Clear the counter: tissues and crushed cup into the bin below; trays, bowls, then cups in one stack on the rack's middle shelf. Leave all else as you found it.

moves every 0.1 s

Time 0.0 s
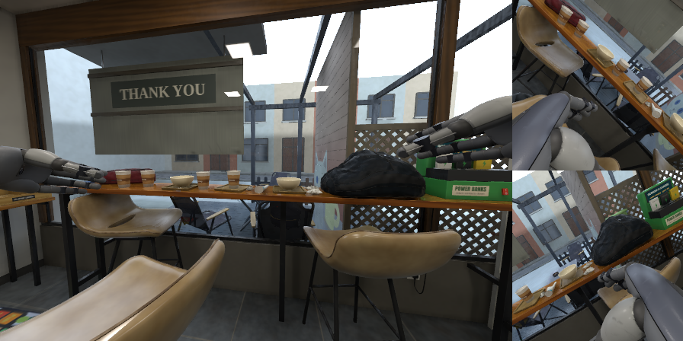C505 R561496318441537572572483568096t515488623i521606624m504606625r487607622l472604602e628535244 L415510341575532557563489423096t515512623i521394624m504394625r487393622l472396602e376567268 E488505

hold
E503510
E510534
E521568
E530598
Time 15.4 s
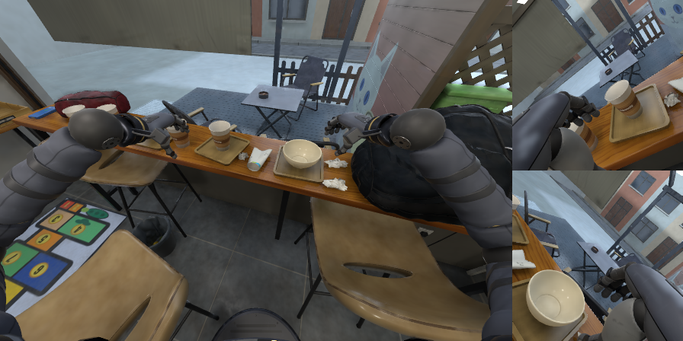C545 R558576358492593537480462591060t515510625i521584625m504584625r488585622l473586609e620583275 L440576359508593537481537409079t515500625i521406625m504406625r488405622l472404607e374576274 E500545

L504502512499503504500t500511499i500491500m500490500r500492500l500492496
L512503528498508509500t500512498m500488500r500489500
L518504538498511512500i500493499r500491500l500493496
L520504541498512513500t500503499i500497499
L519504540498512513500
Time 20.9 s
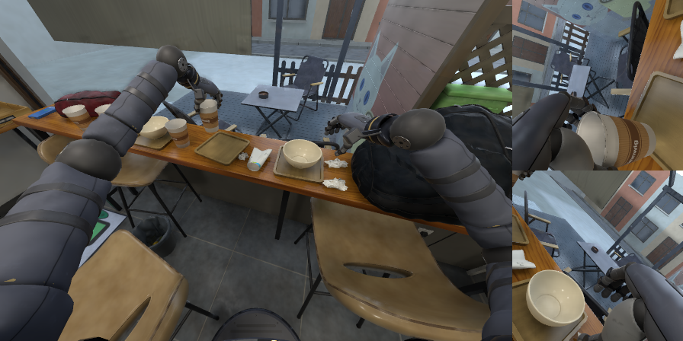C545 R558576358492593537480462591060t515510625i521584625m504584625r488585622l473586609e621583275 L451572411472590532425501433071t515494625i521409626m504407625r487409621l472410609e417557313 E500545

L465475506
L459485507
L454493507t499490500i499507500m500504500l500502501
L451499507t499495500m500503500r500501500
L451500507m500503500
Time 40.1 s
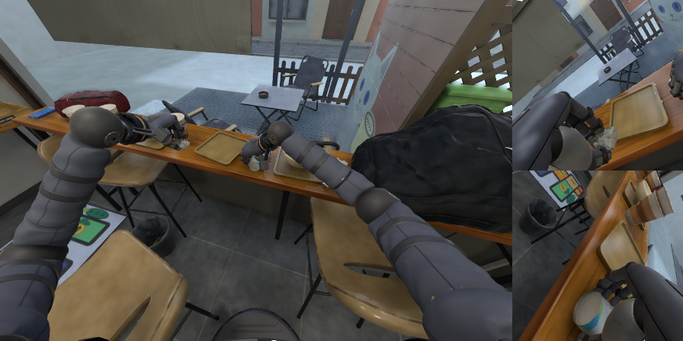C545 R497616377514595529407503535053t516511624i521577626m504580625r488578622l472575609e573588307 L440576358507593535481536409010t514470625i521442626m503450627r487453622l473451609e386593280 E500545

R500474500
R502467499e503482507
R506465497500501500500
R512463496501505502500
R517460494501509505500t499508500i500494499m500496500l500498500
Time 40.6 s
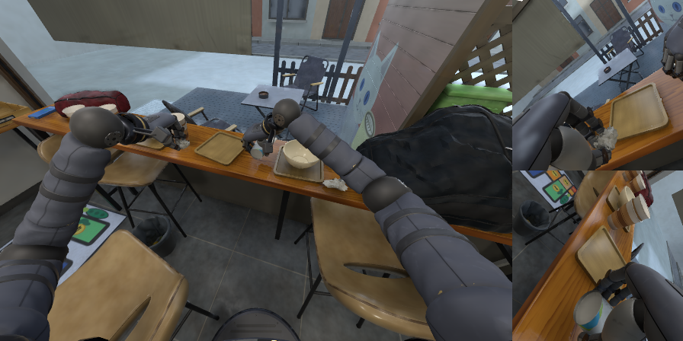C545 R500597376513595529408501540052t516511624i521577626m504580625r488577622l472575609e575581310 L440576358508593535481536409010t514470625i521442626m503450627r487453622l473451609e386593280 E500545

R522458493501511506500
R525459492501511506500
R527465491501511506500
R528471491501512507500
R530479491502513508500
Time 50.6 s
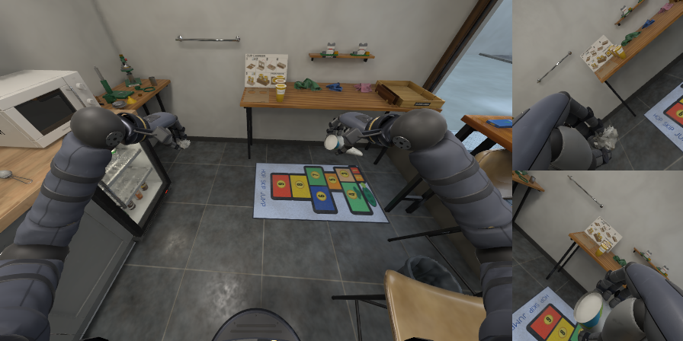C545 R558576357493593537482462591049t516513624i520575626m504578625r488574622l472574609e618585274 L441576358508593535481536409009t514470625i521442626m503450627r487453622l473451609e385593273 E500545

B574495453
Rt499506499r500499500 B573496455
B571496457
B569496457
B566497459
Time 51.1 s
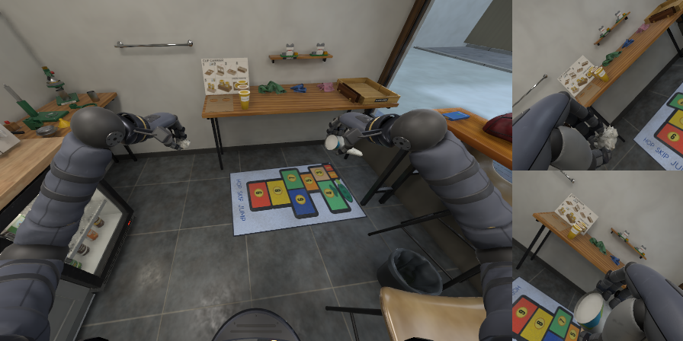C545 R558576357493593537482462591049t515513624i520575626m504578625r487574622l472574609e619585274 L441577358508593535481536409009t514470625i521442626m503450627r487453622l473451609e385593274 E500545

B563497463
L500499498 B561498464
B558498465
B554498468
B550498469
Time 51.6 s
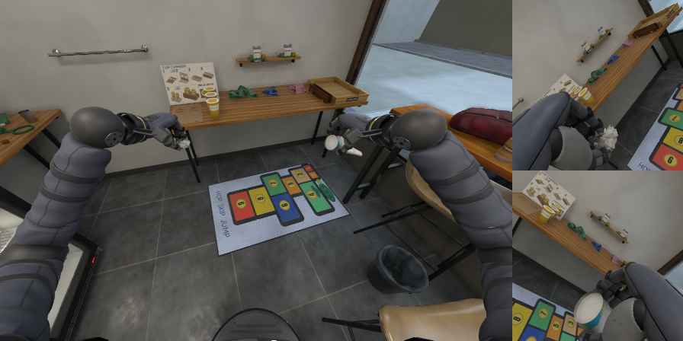C545 R558576357493593537482462591049t515513624i520575626m504578625r487574622l472574609e619585274 L441577358508593535481536409009t514470625i521442626m503450627r487453622l473451609e385593275 E500545

B547499473
R500499498 L500499498 B543499476
R499499499 B538500478
B534500481
B529500484
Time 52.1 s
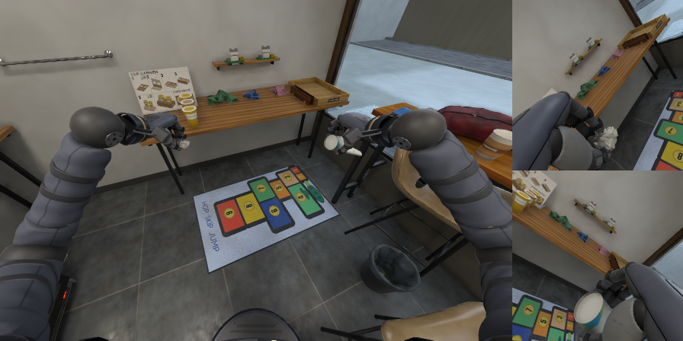C545 R558576357493593537482462591049t515513624i520575626m504578625r487574622l472574609e619585275 L441577358508593535481536409009t514470625i521442626m503450627r487453622l473451609e386593277 E500545

R499499499 L499499498 B525500485
B520500488
B515500491
B509500494
B504500496
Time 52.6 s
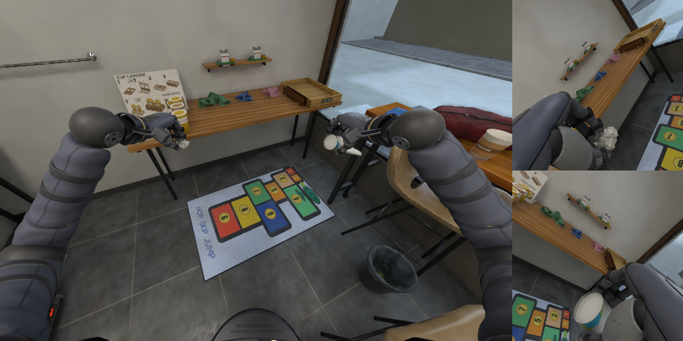C545 R558576358493593537482462591049t515513624i520575626m504578625r487574622l472574609e619585275 L440577358508593535481536409009t514470625i521442626m503450627r487453622l473451609e386593279 E500545

hold
hold
hold
hold
hold
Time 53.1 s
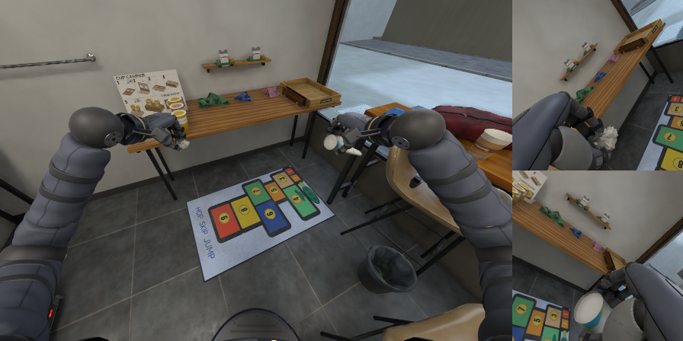C545 R558576358493593537482462591049t515513624i520575626m504578625r487574622l472574609e619585276 L440576358508593535481536409009t514470625i521442626m503450627r487453622l473451609e386593279 E500545

hold
hold
hold
B502500498
B508500493
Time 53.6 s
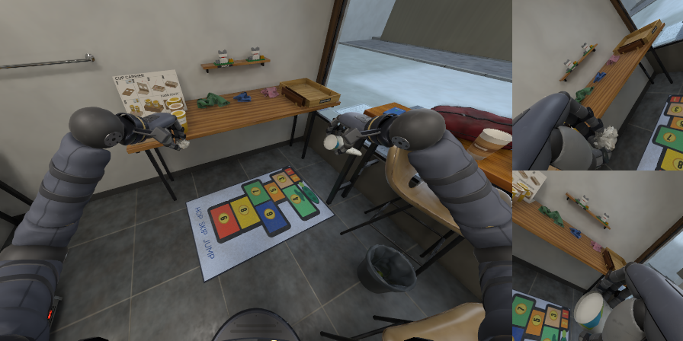C545 R558576358493593537482462591049t515513624i520575626m504578625r487574622l472574609e619585277 L440576358508593535481536409009t514470625i521442626m503450627r487453622l473451609e386593279 E500545

B515500487
B522500481
Rt501507500i501496499 B529499476
R501501502 L501501502 B536499470
B541499465
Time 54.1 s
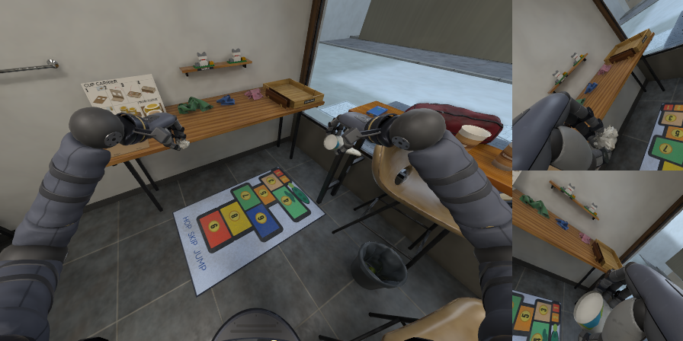C545 R558576358493592537482462591049t515513624i521575625m504578625r488574622l472574609e618585276 L440576358508593535481536409009t514470625i521442626m503450627r487453622l473451609e385593276 E500545

R501501501 L501500502 B547499459
B552498453
B557497447
R502501501 L502501502 B562497443
B566497441
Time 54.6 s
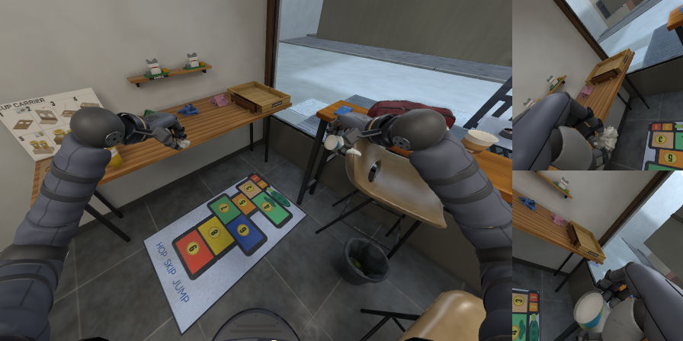C545 R558576357493592537482462591049t516513624i521575625m504578625r488574622l472574609e618585275 L441576359508593535481536409009t514470625i521442626m503450627r487453622l473451609e385593274 E500545

B568496439
B570496435
B572496434
R502500500 B573495434
L502500500 B573495432
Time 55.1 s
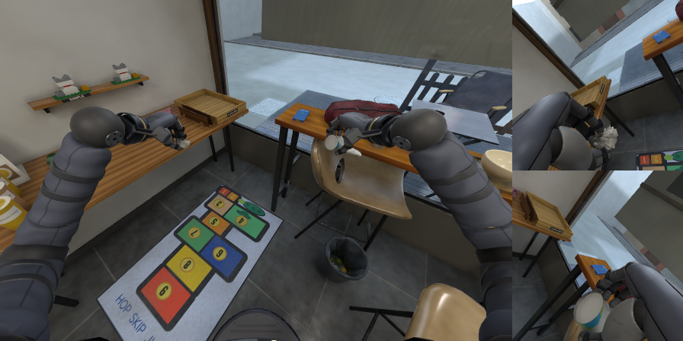C545 R558576357493593537482462591049t516513624i521575625m504578625r488574622l472574609e618585275 L441576358508593535481536409009t514470625i521442626m503450627r487453622l473451609e385593273 E500545

B573495435
B572496437
B570496437
B567496438
B564496441
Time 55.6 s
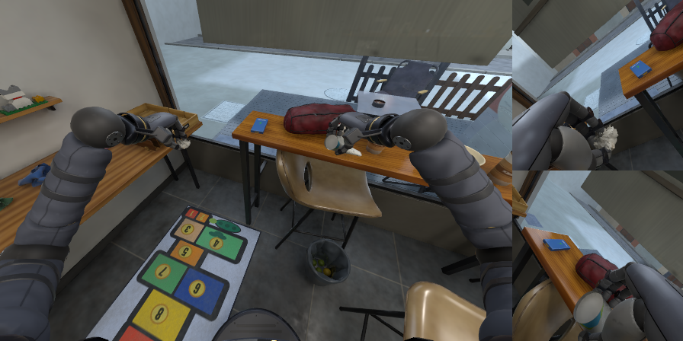C545 R558576357493593537482462591049t516513624i521575625m504578625r488574622l472574609e618585274 L441577358508593535481536409009t514470625i521442626m503450627r487453622l473451609e385593273 E500545

B560496446
B556496449
B552497452
B547497460
L499499499 B540498466
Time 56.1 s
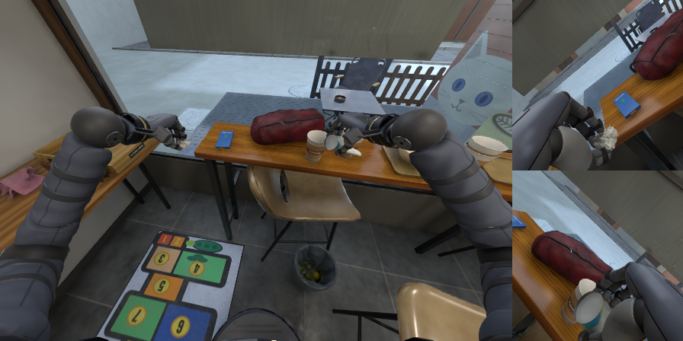C545 R558576357493593537482462591049t516513624i521575625m504578625r488574622l472574609e618585275 L441577358508593535481536409009t514470625i521442626m503450627r487453622l473451609e385593275 E500545

R499499499 B533498472
B526498479
B519499486
R498499498 L499499497 B512499493
B505499497
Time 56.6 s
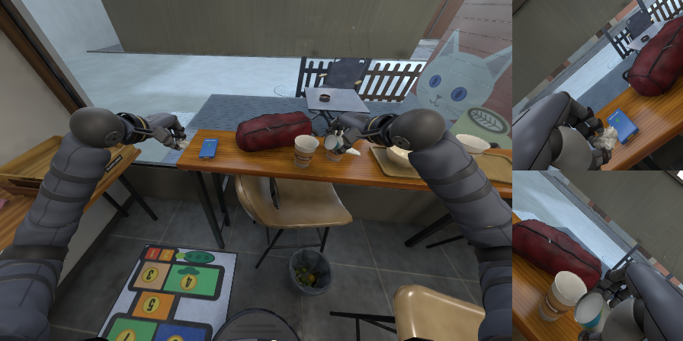C545 R557576358493593537482462591049t516513624i521575625m504578625r488574622l472574609e619585275 L440576358508593535481536409009t514470625i521442626m503450627r487453622l473451609e386593279 E500545

B502499493
B502499483
B504499469
R504501501 B506499457
R504501501 L503501502 B508499447
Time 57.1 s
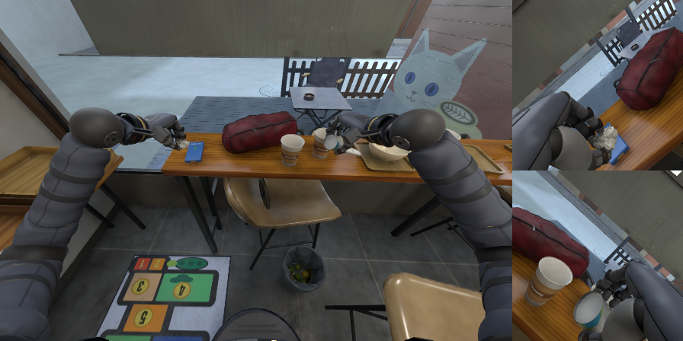C545 R558576358493593537482462591049t516513624i521575625m504578625r488574622l472574609e618585278 L441576358508593535481536409009t514470625i521442626m503450627r487453622l473451609e385593277 E500545

B510498440
L501500500 B511498434
B511498430
B511498427
R501500499 L501499500 B511498425
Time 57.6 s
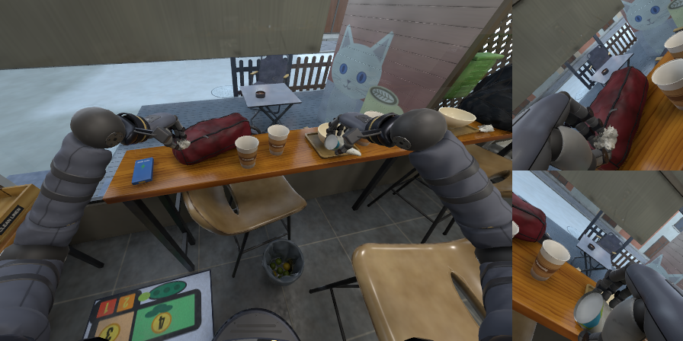C545 R558576357493593537482462591049t516513624i521575625m504578625r488574622l472574609e618585279 L441577358508593535481536409009t514470625i521442626m503450627r487453622l473451609e384593276 E500545

B511498426
B511498430
B510498436
R499500500 B508498444
L498500499 B506499452
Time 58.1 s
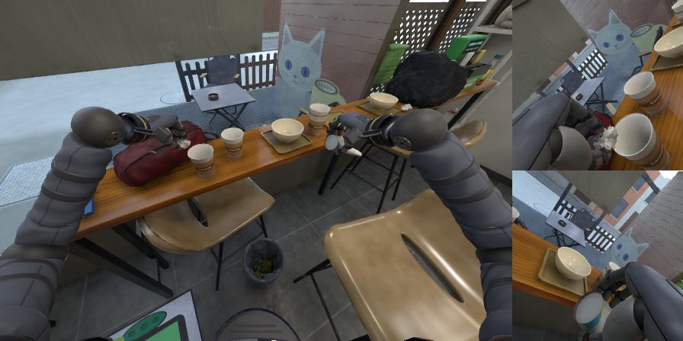C545 R558576357493593537482462591049t516513624i521575625m504578625r488574622l472574609e618585277 L441576358508593535481536409009t514470625i521442626m503450627r487453622l473451609e385593277 E500545

R498499499 B505499462
B503499474
L498500499 B501499487
R498500500 L497500499
hold
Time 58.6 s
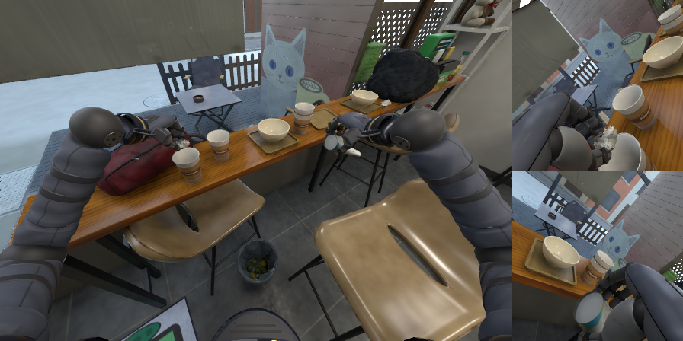C545 R558576358493593537482462591049t516513624i521575625m504578625r488574622l472574609e619585276 L440576358508593535481536409009t514470625i521442626m503450627r487453622l473451609e386593279 E500545

R499499500
hold
hold
hold
hold
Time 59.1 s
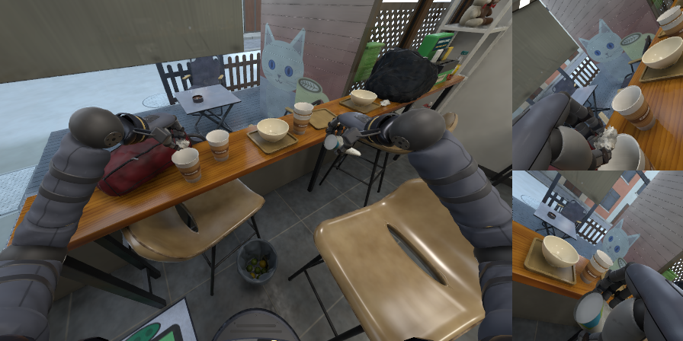C545 R558576358493593537482462591049t516513624i521575625m504578625r488574622l472574609e619585276 L440576358508593535481536409009t514470625i521442626m503450627r487453622l473451609e386593279 E500545

hold
R497520492499500500500 L511507493499501500500 B500500500
R494541484497500499500 L522514486498503501500
R493550480496499499500 L527517482497504502500
R493548480497499500500 L527516482497504502500
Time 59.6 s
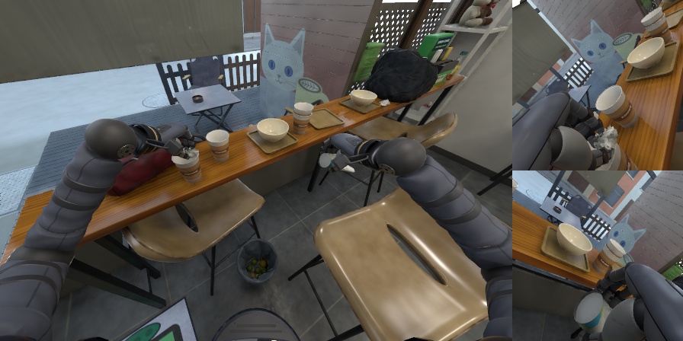C545 R555592351494594533481466592049t516513624i521575625m504578625r488574622l472574609e620590269 L449582352507595532476533408009t514470625i521442626m503450627r487453622l473451609e388595280 E500545

R492549481497499500500 L526518483497503501500
R491549482496500499500 L524518484497503501500
R489548483496500499500 L523519484497504501500
R486547483496499499500 L523520484497504501500
R483546484496499499500 L522522485497504501500
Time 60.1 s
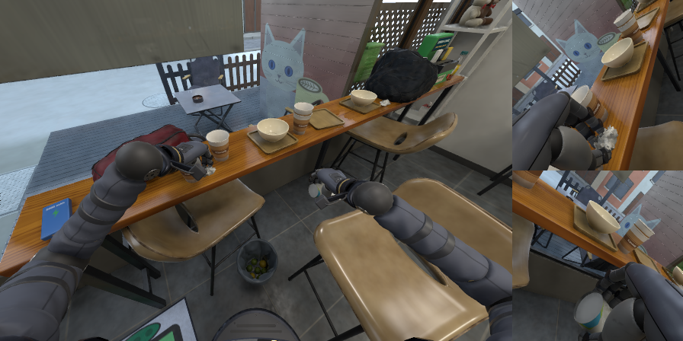C545 R549618341494596527479472594049t516513624i521575625m504578625r488574622l472574609e620599258 L462592344507596526470527409009t514470625i521442626m503450627r487453622l473451609e393601280 E500545

R481546485497500499500 L521523485497504501500
R479545486497500499500 L519524485497504501500
R476545487496500499500 L517526485496504502500
R474544488496500500500e479523495 L516527486496504502500
R473544488496500500500 L516528487496504501500
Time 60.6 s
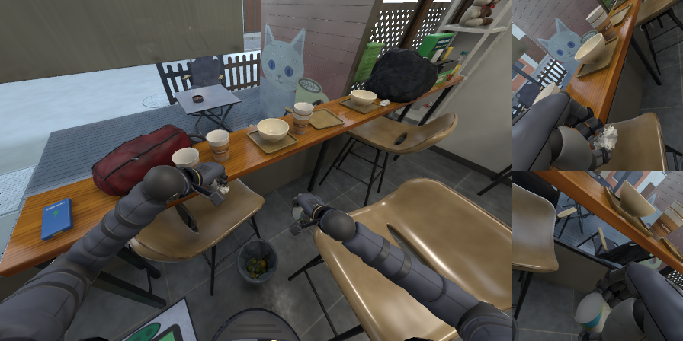C545 R537642334495598521479479595049t516513624i521575625m504578625r488574622l472574609e610611253 L472606336506598520462521410009t514470625i521442626m503450627r487453622l473451609e397607277 E500545

R473544489497500499500 L516528486496504501500
R472543490497500499500 L515528486497504501500
R472543490496500499500 L514529486497504502500
R471543491496500499500 L514529485496504502500
R471544492497500499500e472516498 L514528485496504501500
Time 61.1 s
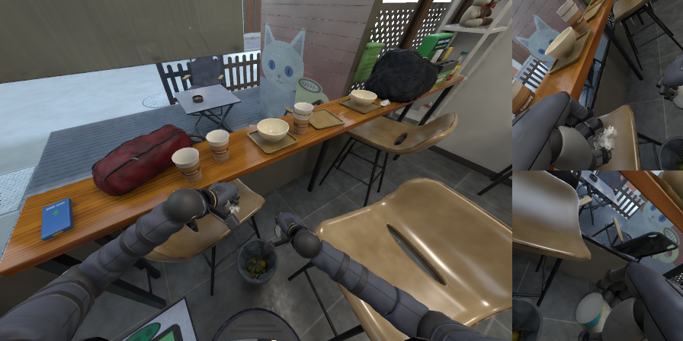C545 R522666329497599514479486597049t516513624i521575625m504578625r488574622l472574609e596623250 L480622328505599512455513412009t514470625i521442626m503450627r487453622l473451609e400613272 E500545

R471543494497500500500 L513528485496504501500
R470542495497499500500 L513528484496504501500
R469542495496499499500 L513529484496504502500
R469543494496500499500 L513529484497504502500
R470543495497500499500 L512528484497504501500
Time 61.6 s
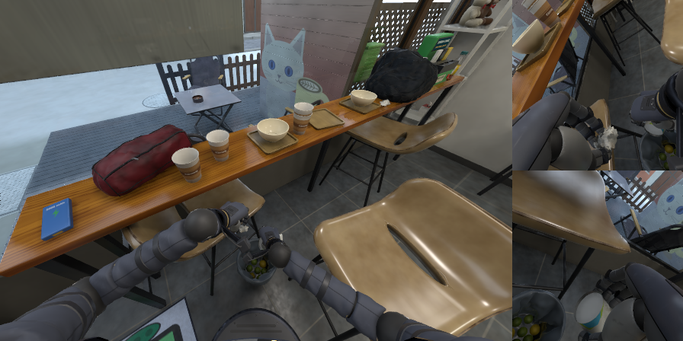C545 R505689326499600507478493597049t516513624i521575625m504578625r488574622l472574609e578631250 L486637319502600506449506414009t514470625i521442626m503450627r487453622l473451609e403618266 E500545

R470543495497500499500 L512529484496504501500
R472539496497500500500e467505506 L511527485496503501500
R482524497e480502505 L508516490498502501500
L503505496
R500500500500500500500
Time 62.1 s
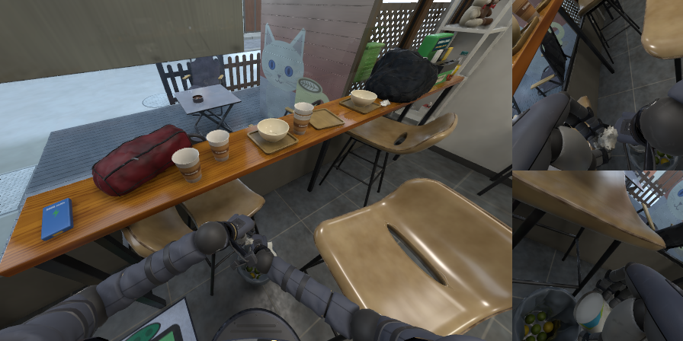C545 R496702324499600504478496597049t516513624i521575625m504578625r488574622l472574609e565633252 L490646314501600501445502416009t514470625i521442626m503450627r487453622l473451609e405621262 E500545

hold
hold
R500502500 L499502500
R500505500e500506500 L500506500e499504503
R500510500e501512500 L500510500e499510503
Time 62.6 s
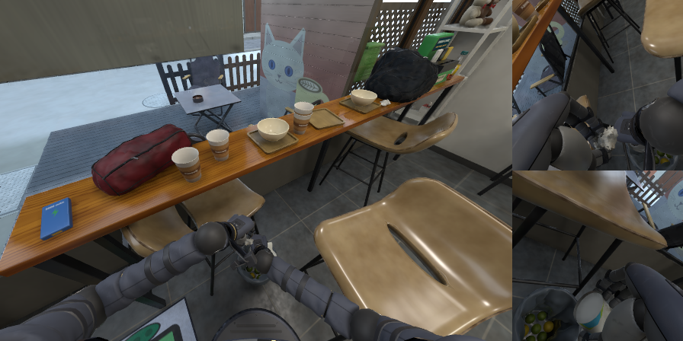C545 R496703324499600504478496597049t516513624i521575625m504578625r488574622l472574609e565632252 L490647314501600501445502416009t514470625i521442626m503450627r487453622l473451609e405620262 E500545

R501514500e501516500 L500513501e500515502
R501517500e501518500 L500517500e500518501
R500520500e500521500 L500521500e500521500
R500524500e499522500 L500524500e500522499
R500527500e497522500 L500527500e500522498
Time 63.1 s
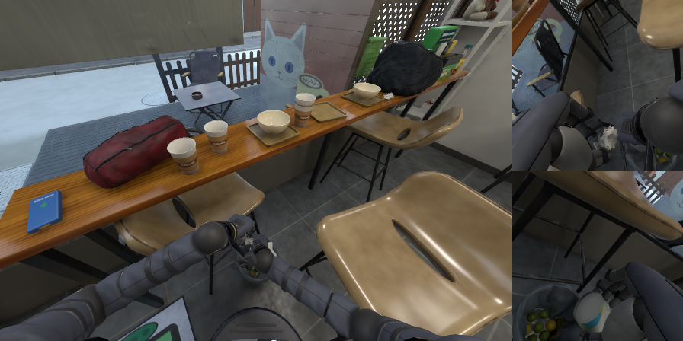C545 R496703324499600504478496597049t516513624i521575625m504578625r488574622l472574609e565632252 L490647314501600501445502416009t514470625i521442626m503450627r487453622l473451609e405620262 E500545

R500526500e498521500 L500526500e500522498
R500522500e499521500 L500522500e500521499
R500519500e500521500 L501520500e501521500
R500520500e500521500 L501520499e501521501
R500520500e500521500 L500520499e500521501
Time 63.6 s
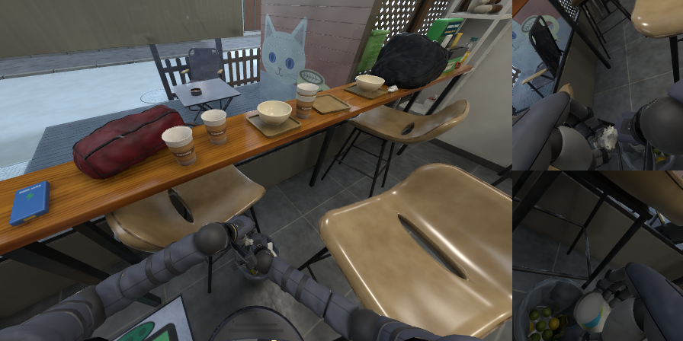C545 R496704324499600504478496597049t516513624i521575625m504578625r488574622l472574609e565632252 L490648314501600501445502416009t514470625i521442626m503450627r487453622l473451609e405620262 E500545

R500520500e500521500 L499520500e500521501
R500521500e500521500 L500521500e500521500
R500521500e500521500 L500521500e500521500
R500522500e500521500 L500521500e500521500
R500521500e500521500 L500521500e500521500
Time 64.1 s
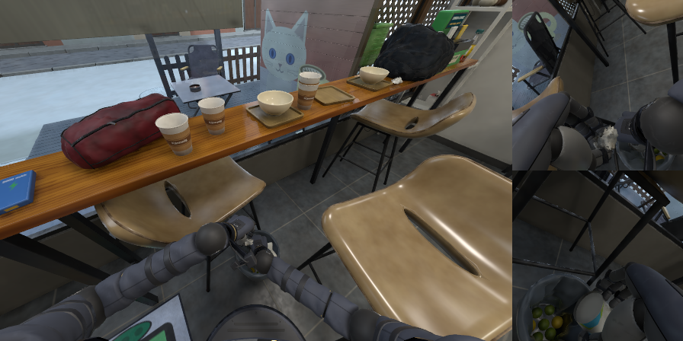C545 R496704324499600504478496597049t516513624i521575625m504578625r488574622l472574609e565632252 L490648314501600501445502416009t514470625i521442626m503450627r487453622l473451609e404620262 E500545

R500520500e500521500 L500520500e501521501
R500520500e500521500 L500521500e501521500
R500520500e500521500 L500520500e500521500
R500521500e500521500 L500521500e500521500
R500521500e500521500 L500520500e500521501
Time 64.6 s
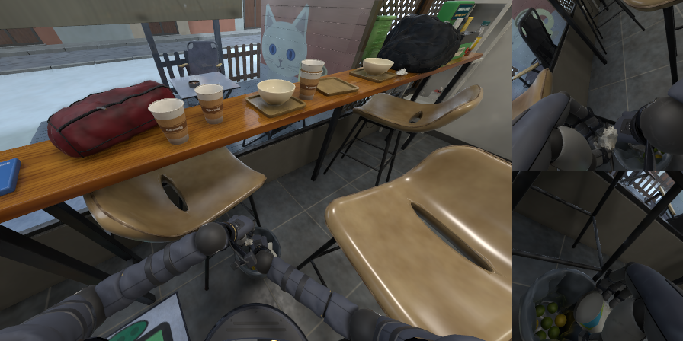C545 R496704324499600504478496597049t516513624i521575625m504578625r488574622l472574609e565632252 L490648314501600501445502416009t514470625i521442626m503450627r487453622l473451609e404620262 E500545

R500521500e500521500 L500521500e500521500
R500521500e500521500 L500521500e500521500
R500521500e500521500 L500522500e500521500
R500521500e500521500 L500521500e500521500
R500520500e500521500 L500520500e500521500
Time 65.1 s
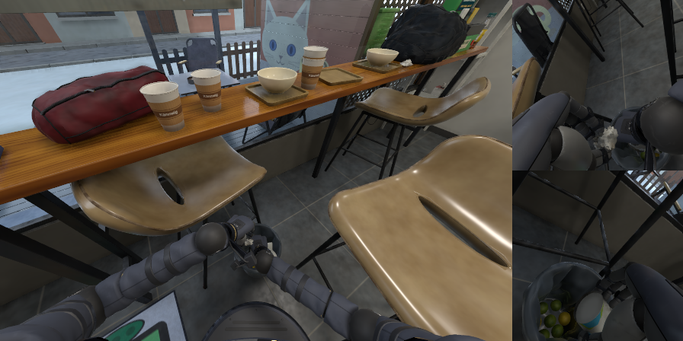C545 R496704324499600504478496597049t516513624i521575625m504578625r488574622l472574609e565632252 L490648314501600501445502416009t514470625i521442626m503450627r487453622l473451609e404620262 E500545

R500520500e500521500 L500520500e501521500
R500520500e500521500 L500520499e500521500
R500521500e500521500 L500521499e500521500
R500520500e501521500 L500521500e500521501
R500521500e501521500 L500521500e501521501
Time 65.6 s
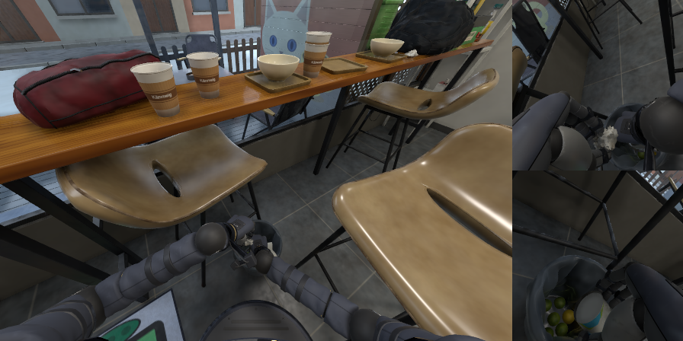C545 R496704324499600504478496597049t516513624i521575625m504578625r488574622l472574609e565632252 L490648314501600501445502416009t514470625i521442626m503450627r487453622l473451609e404620262 E500545

R500519500e501521500 L500519500e501521501
R500516500e502521500 L500516500e501521502
R500512499e502517500 L500512500e501517503
R501509499e501511500 L500508500e501510502
R500504500e500504500 L500504500e501504501
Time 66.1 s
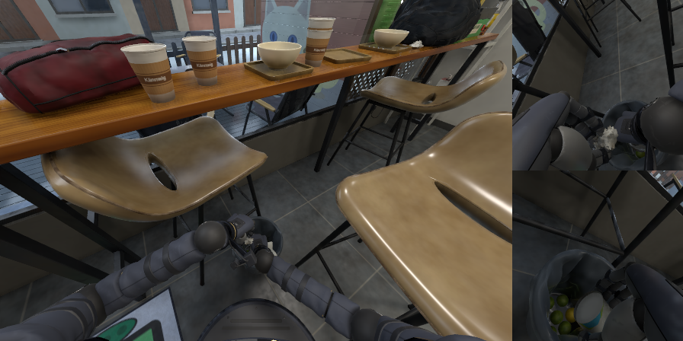C545 R496702324499600504478496597049t516513624i521575625m504578625r488574622l472574609e565633252 L490646314501600501445502416009t514470625i521442626m503450627r487453622l473451609e405620263 E500545

hold
hold
hold
R500509508
R501517515
R501520519
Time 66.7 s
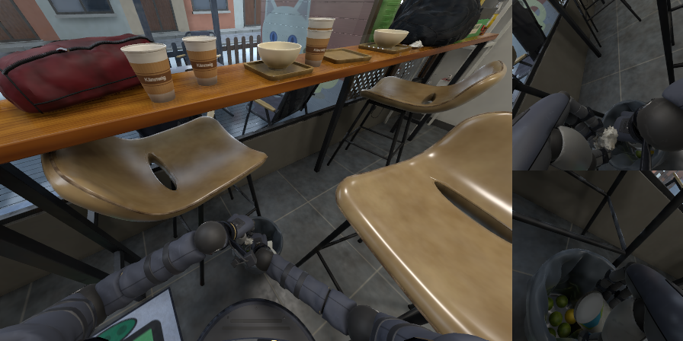C545 R496706327499600504478496597049t516513624i521575625m504578625r488574622l472574609e563633254 L490646314501600501445502416009t514470625i521442626m503450627r487453622l473451609e405621263 E500545

R500520519
R501520519
R501520519
R500520519
R500518517500501500500
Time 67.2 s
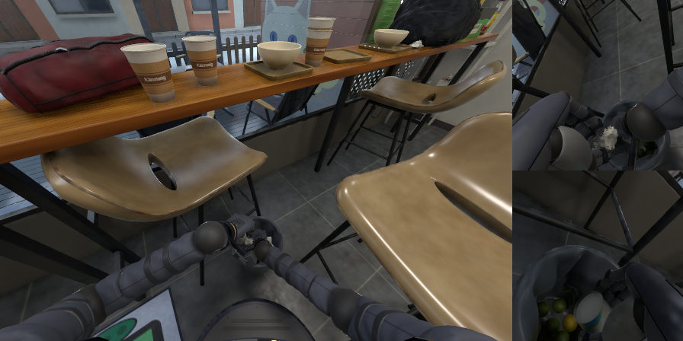C545 R496717337499600503478496597049t516513624i521575625m504578625r488574622l472574609e554630263 L490646314501600501445502416009t514470625i521442626m503450627r487453622l473451609e404621263 E500545

R500510510
R501503503
hold
hold
Rt500505500i499497500r500499500
Rt500502500i500499500m500499500
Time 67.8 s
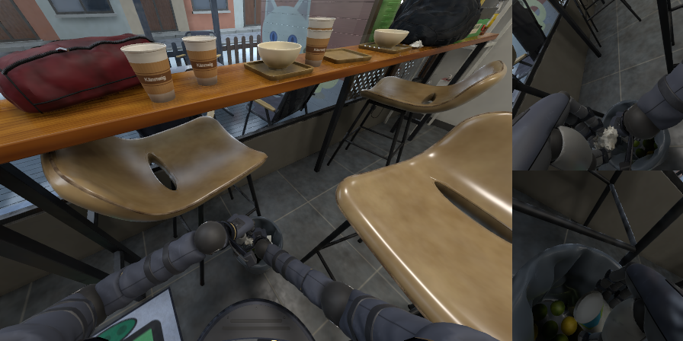C545 R496719340499600504478496598049t516513624i521575625m504578625r488574622l472574609e551629266 L490646314501600501445502416009t514470625i521442626m503450627r487453622l473451609e405621263 E500545

Rt500499500i500501500m500501500r500501500l500501500
Rt500498500i500502500m500502500r500503500l500503500
Rt500497500i500503500m500504500r500505500l500504500
Rt500496500i500504500m500505500r500505500l500505500
Rt500490500i500514500m500511500r500515500l500514499
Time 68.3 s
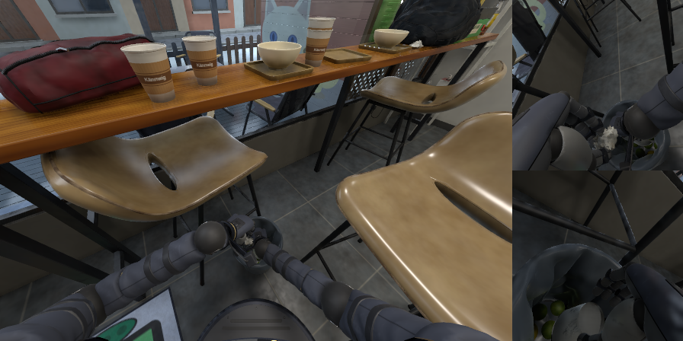C545 R496719340499600504478496598056t515509624i521579625m504582626r487578622l472578609e551629266 L490646314501600501445502416009t514470625i521442626m503450627r487453622l473451609e404621263 E500545

Rt500492500m500510500r500515500l501514499
hold
hold
Rl500502499
hold
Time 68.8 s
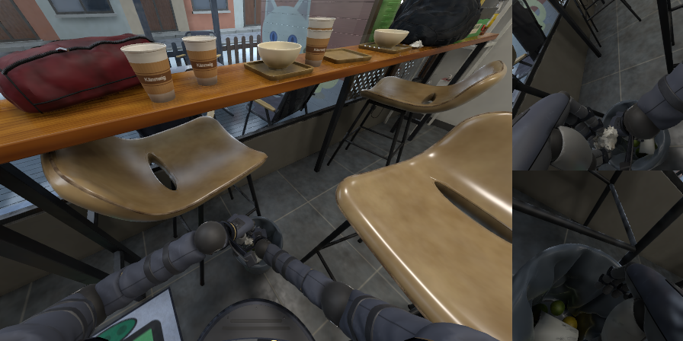C545 R496719340499600504478496598076t515501624i521591625m504592626r487593622l473592608e551629266 L490646314501600501445502416009t514470625i521442626m503450627r487453622l473451609e404621263 E500545

Rt500501500
hold
R500498500l499503499
R499485496
R500472490501500500500e525505488
R505468482502501500500
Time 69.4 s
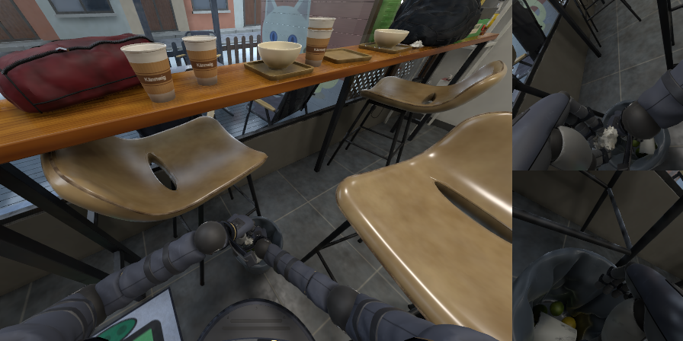C545 R496713338499600504478496598075t515502624i521591625m504592626r487593622l473593608e556631263 L490646314501600501445502416009t514470625i521442626m503450627r487453622l473451609e405621263 E500545

R511474476503503501500
R518487469507506501500
R525499464511509501500
R529508460514511501500
R531511459514512501500e511502448
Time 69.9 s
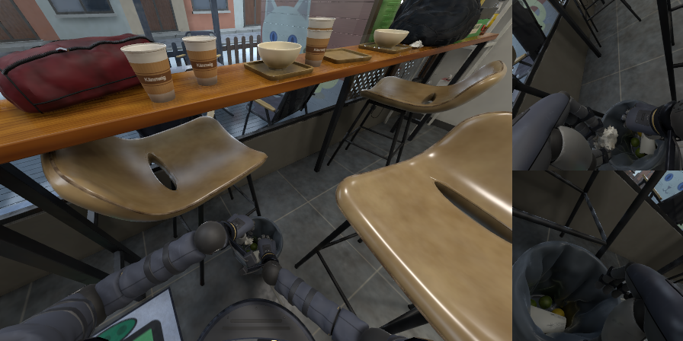C545 R507707322499598519491481598075t515502624i521591625m504592626r487593622l473593608e568634241 L490646314501600501445502416009t514470625i521442626m503450627r487453622l473451609e404621263 E500545

R531513458514512501500e510498455
R529512461513511500500e508497464
R518508475508507500500e504498478
R507503491
hold
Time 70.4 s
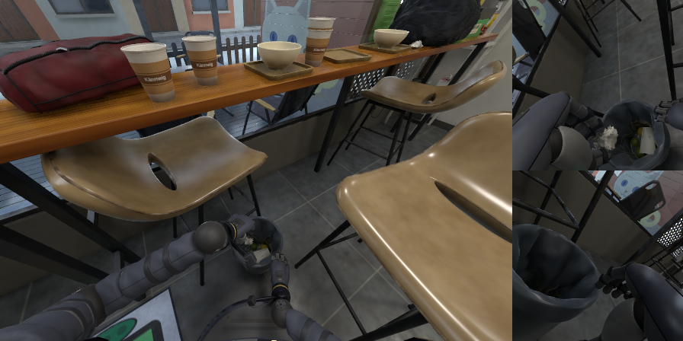C545 R518711308502593536506464593075t515502624i521591625m504592626r487593622l473593608e571633225 L490646314501600501445502416009t514470625i521442626m503450627r487453622l473451609e404621263 E500545

R500501500500500500500
hold
hold
L503510504501500500500
L506521508502499499500
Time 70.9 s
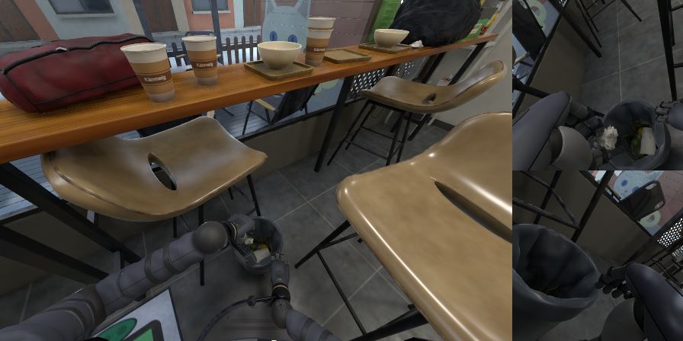C545 R518711308502593536506464593075t515502624i521591625m504592626r487593622l473593608e571633225 L491647314501600502445502416009t514470625i521442626m503450627r487453622l473451609e405621262 E500545

L507526510502499498500
L507525510502499498500
L507525510503499499500
L507525510503499498500
L507525510503499498500
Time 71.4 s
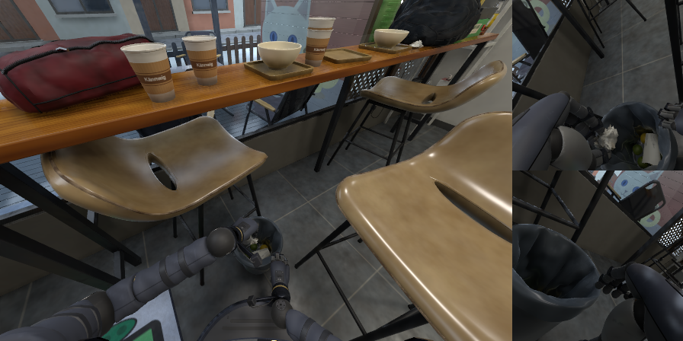C545 R518711308502593536506464593075t515502624i521591625m504592626r487593622l473593608e571633225 L495661320504600506447507416009t514470625i521442626m503450627r487453622l473451609e408624259 E500545

L507525510503499498500
L507525509503499499500
L506525510503499499500
L507524510503499498500
L507524510502499498500
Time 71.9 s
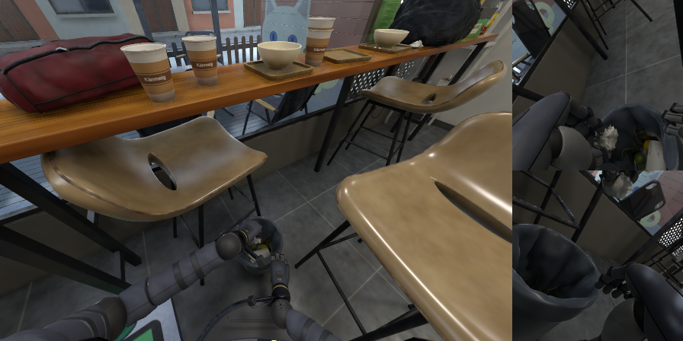C545 R518711308502593536506464593075t515502624i521591625m504592626r487593622l473593608e571633225 L498675326506599511449513415009t514470625i521442626m503450627r487453622l473451609e414627257 E500545

L507525509502499498500
L507525510503499499500
L507525510503499499500e514504500
L507524511503498498500e514503501
L506524511503499498500e516504500
